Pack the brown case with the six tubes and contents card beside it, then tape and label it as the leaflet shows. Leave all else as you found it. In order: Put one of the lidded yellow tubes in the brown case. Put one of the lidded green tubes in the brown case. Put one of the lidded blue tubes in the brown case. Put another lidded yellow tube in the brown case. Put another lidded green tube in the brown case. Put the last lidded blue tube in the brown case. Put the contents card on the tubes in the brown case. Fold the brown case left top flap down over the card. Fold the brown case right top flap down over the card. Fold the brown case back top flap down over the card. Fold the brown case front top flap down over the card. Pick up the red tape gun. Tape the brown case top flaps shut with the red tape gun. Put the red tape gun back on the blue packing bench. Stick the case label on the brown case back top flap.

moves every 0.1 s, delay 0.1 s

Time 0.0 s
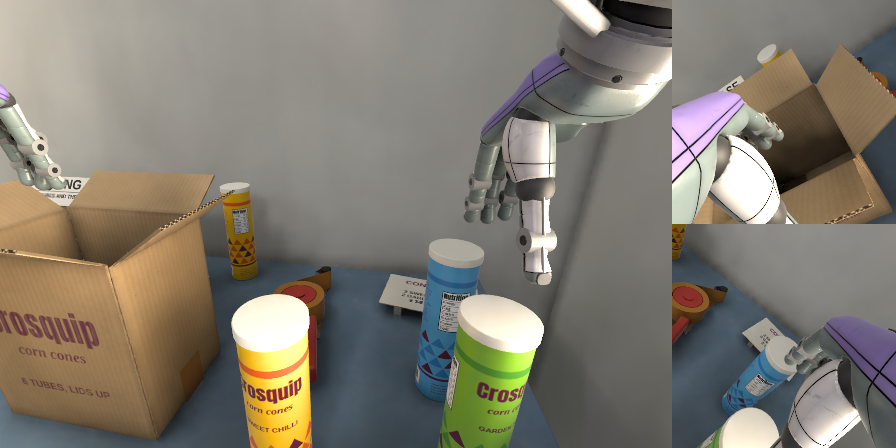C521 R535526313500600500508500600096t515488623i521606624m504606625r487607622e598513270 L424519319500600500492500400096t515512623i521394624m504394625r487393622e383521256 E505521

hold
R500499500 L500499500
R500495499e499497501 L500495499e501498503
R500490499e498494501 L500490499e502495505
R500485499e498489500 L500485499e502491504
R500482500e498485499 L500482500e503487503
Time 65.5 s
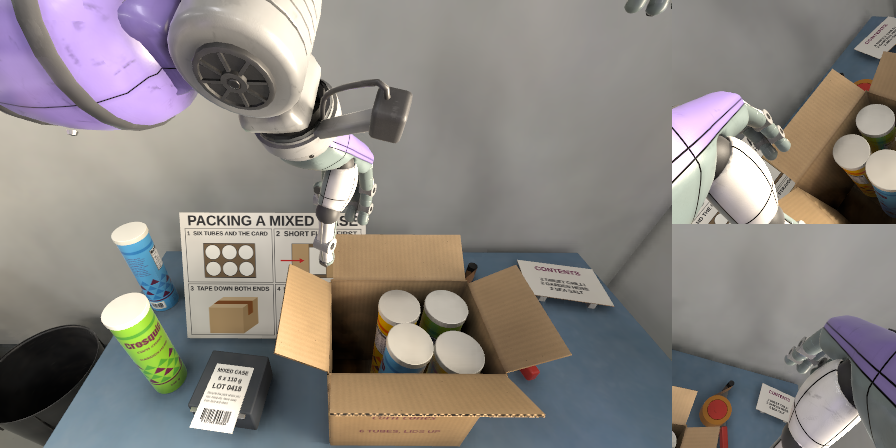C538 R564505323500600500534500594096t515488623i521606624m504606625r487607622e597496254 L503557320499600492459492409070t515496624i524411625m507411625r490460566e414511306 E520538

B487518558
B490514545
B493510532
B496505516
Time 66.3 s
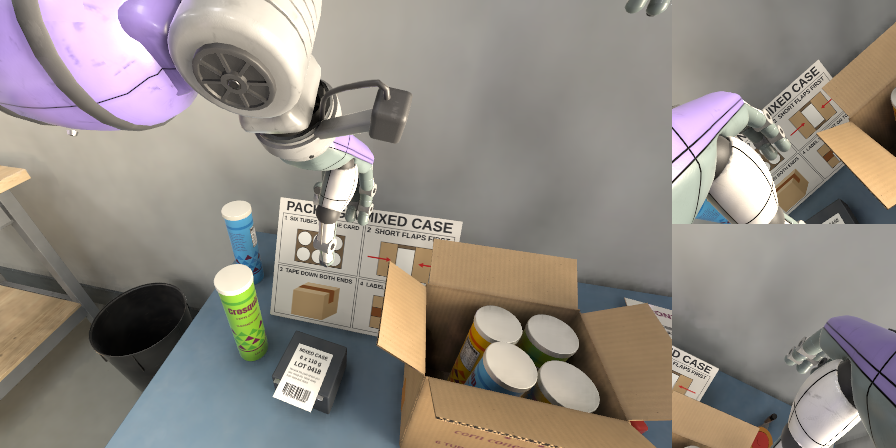C538 R564505323500600500534500594096t515488623i521606624m504606625r487607622e598496252 L502557320498600492459492409070t515496624i524411625m507411625r490460566e417511308 E520538

hold
R509508497 L493505508500496499500t500503500i500497500m499497500
R521517495500501500500 L486511518499492498500t500509500i500491500m499491500
R533526492500502500500 L477519529499487497500
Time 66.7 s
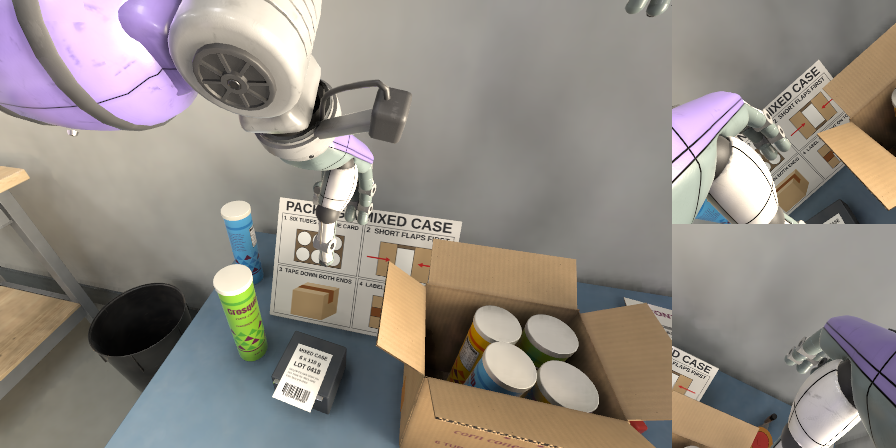C538 R568508322500600500534500594096t515488623i521606624m504606625r487607622e602498250 L500559323500600492464492407076t515499624i524407625m506408625r490460566e415513308 E520538

R539531490500503500500 L471522535499483496500
R543535489500503500500 L465525535499482497500
R544536488500503500500 L462527533500482499500
R545536488499503500500 L459528530500483501500e478515486
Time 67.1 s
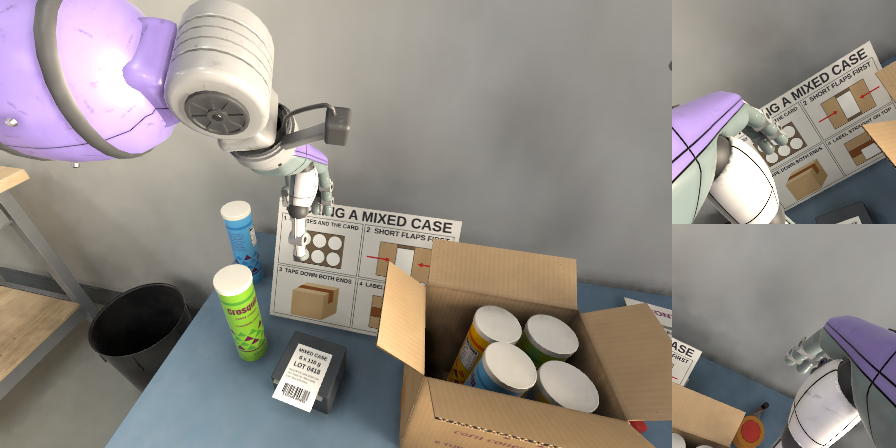C538 R585522318500600500538499592096t515488623i521606624m504606625r487607622e613509240 L486570337506599491487492401088t515505624i524402625m506402625r490460566e405522303 E520538

R545536488499503500500 L457527526500484501500e481514485
R546537488500502500500 L454527522501484502500e481514484
R545536488500502500500 L453528518501484503500e483512484
R544536488500503500500 L455526515501486504500
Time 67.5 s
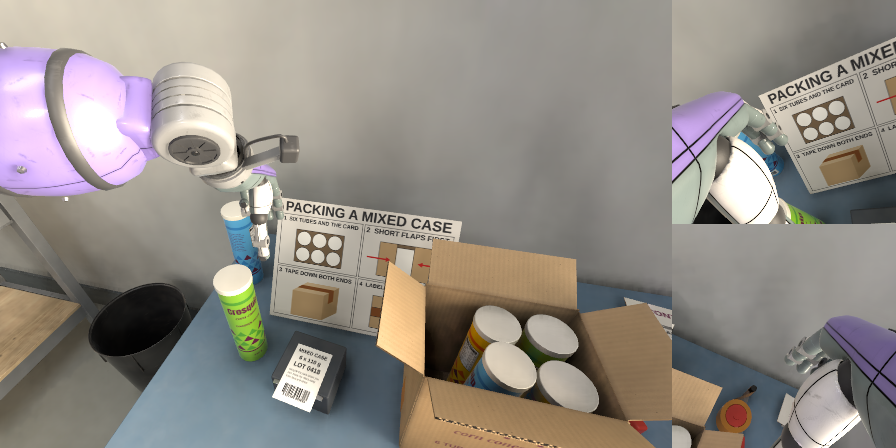C538 R604537313500600500541500591096t515488623i521606624m504606625r487607622e620520227 L468581347506600493510492401088t515505624i524402625m506402625r490460566e397528297 E520538

R545535489500503500500 L457523513501487504500
R545538489500503500500 L465520510500489504500
R545536489500503500500 L475513507500492503500
R545536488500503500500 L487506503
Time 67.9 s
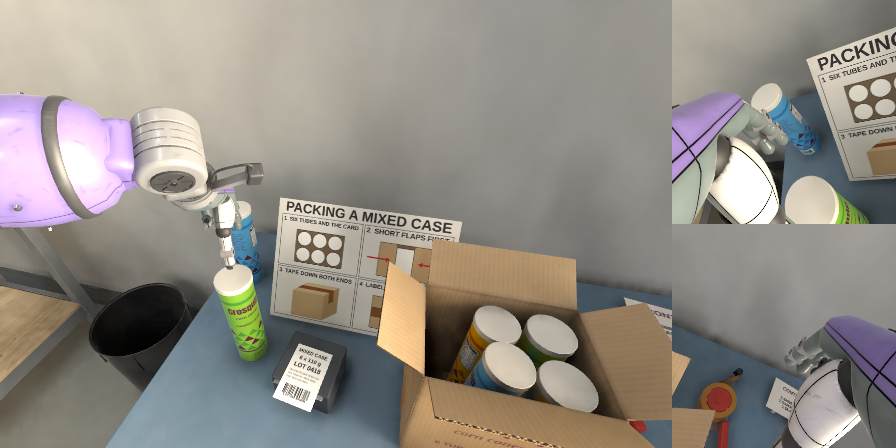C538 R620550309500600500545500590096t515488623i521606624m504606625r487607622e623528216 L454589351503600494525493403088t515505624i524402625m506402625r490460566e393531292 E520538

R544536488500503500500 L496502501
R543535488501503500500 L500500500
R541533489500503500500
R532526492
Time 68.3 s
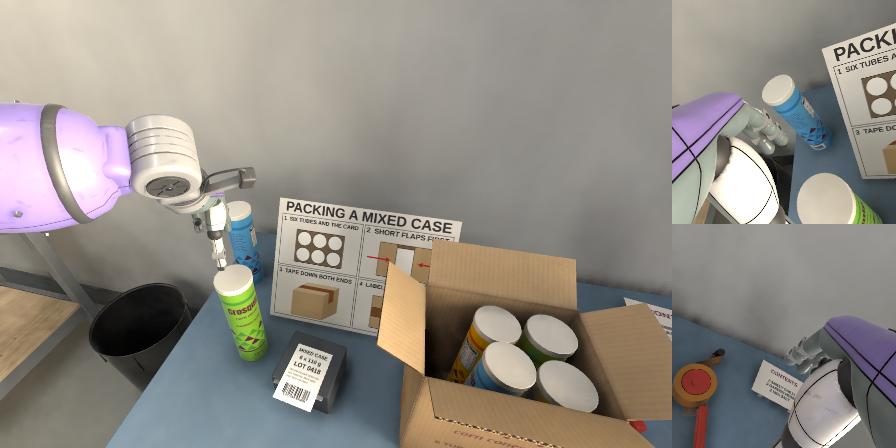C538 R640567304500600500549500587096t515488623i521606624m504606625r487607622e623532209 L452590351502600494527494404088t515505624i524402625m506402625r490460566e393532292 E520538

R522518495
R511509497501501499500
R504503499
hold
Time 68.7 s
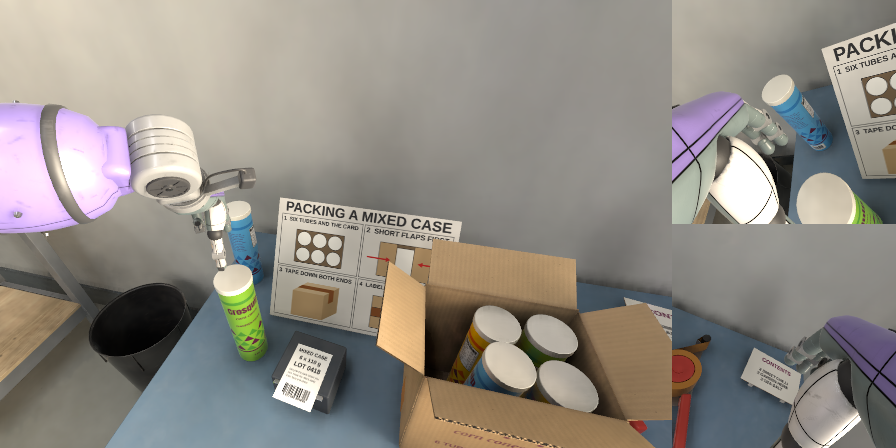C538 R646572302500600500550500587096t515488623i521606624m504606625r487607622e623533207 L452590351502600494527494404088t515505624i524402625m506402625r490460566e393532292 E520538

R500500500
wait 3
L501500500
hold
hold
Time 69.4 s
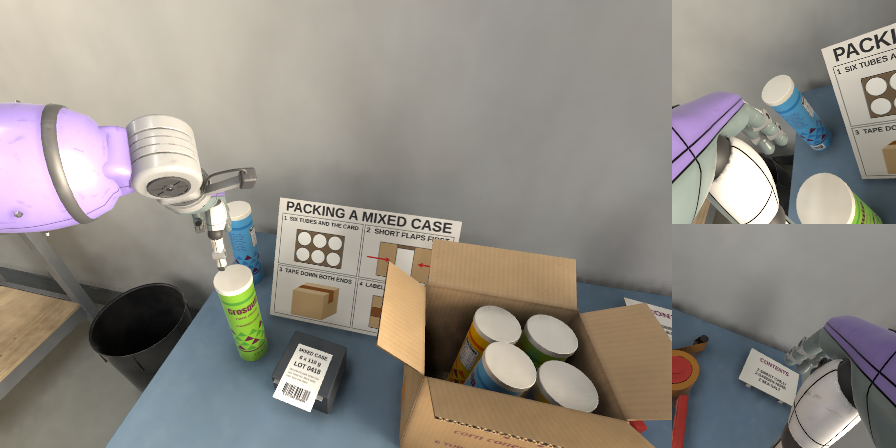C538 R646572302500600500550500587096t515488623i521606624m504606625r487607622e623534207 L452590351502600494527494404088t515505624i524402625m506402625r490460566e393532292 E520538

hold
L500510500
L500519500
L500526500
L500527501
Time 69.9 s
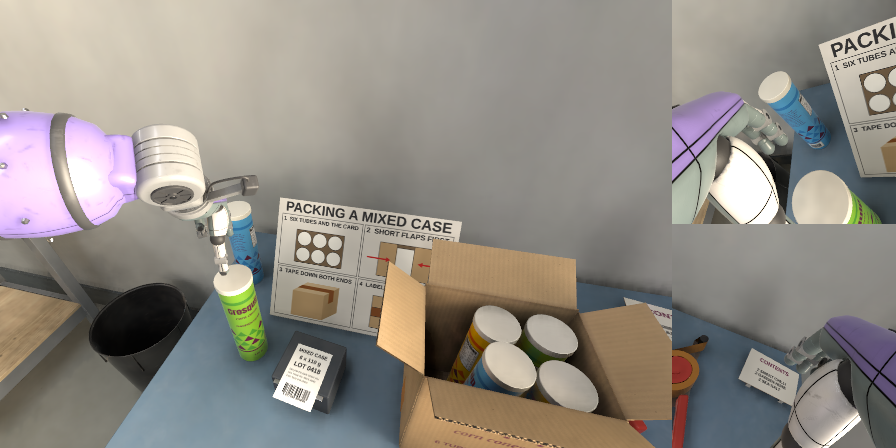C538 R646572302500600500550500587096t515488623i521606624m504606625r487607622e623534207 L452596351502600494527493404088t515505624i524402625m506402625r490460566e393533293 E520538

L500527501
L500525500
L500522499
L500520500
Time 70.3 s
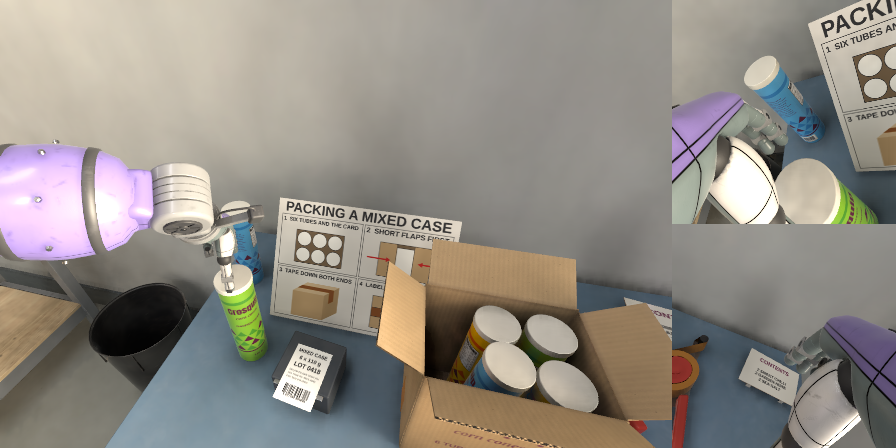C538 R646572302500600500550500587096t515488623i521606624m504606625r487607622e623534207 L452606352502600493527493404088t515505624i524402625m506402625r490460566e395536294 E520538

L500518500e503502504
L500516500e503501504
L500509500
L500503500
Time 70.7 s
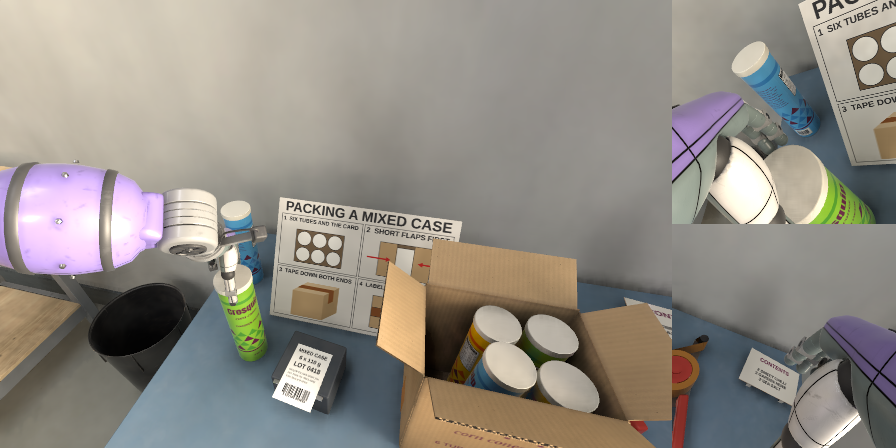C538 R646571302500600500550500587096t515488623i521606624m504606625r487607622e623533207 L452612351502600494527493404088t515505624i524402625m506402625r490460566e396536295 E520538

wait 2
Lt500496500i500503500m500503500
Lt500493500i500505500m500505500
Li500505500m500505500
Lt500494500i500505500m500505500
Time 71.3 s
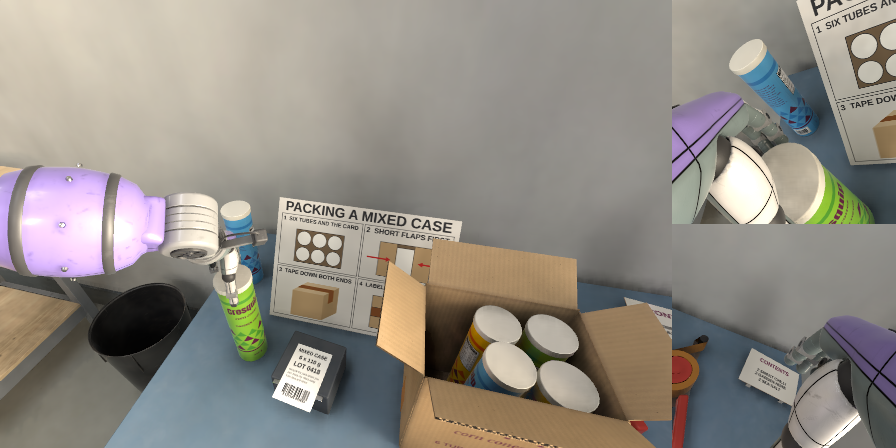C538 R646571302500600500550500587096t515488623i521606624m504606625r487607622e623533207 L452613351502600494527494404077t515499624i524407625m506406625r490460566e396536296 E520538

Lt500494500i500505500m500505500
Lt500494500i500505500m501505500
Lt500494500i500505500m501505500
Lt500495500i500505500m500505500
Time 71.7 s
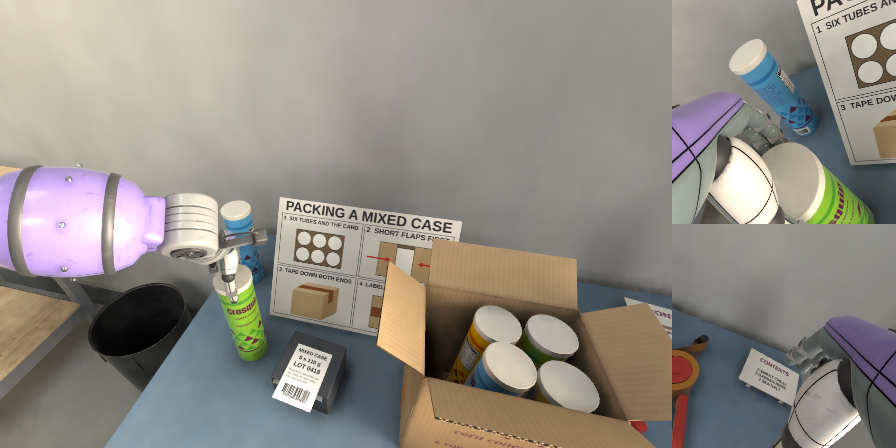C538 R646571302500600500550500587096t515488623i521606624m504606625r487607622e623533207 L452613351502600494527493404065t515493624i524413625m507413625r490460566e396536296 E520538

Lt500499500i501500500m500505500
Lt500497500i500501500m500501500
Lt500492500i500503500m500502500r500500499
Lt500486500i499506500m500504500r500500497
L500498500t500485499i499507500m500506499
L501489500i499508500m500507499r500500497
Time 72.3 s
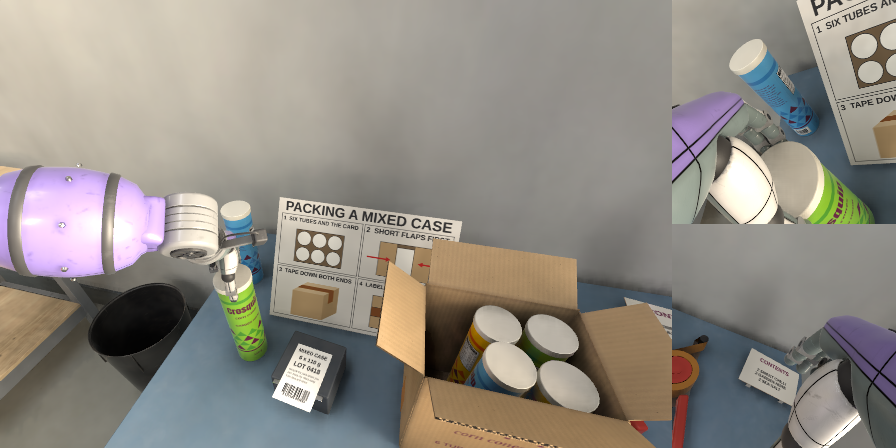C538 R646571302500600500550500587096t515488623i521606624m504606625r487607622e623533207 L452612351502600494527493404062t515491624i524413625m506414625r490460563e396536295 E520538

L502476500r500500497
L506462499
L511453498500501500500t501486499r500500497
L517448497500505500500
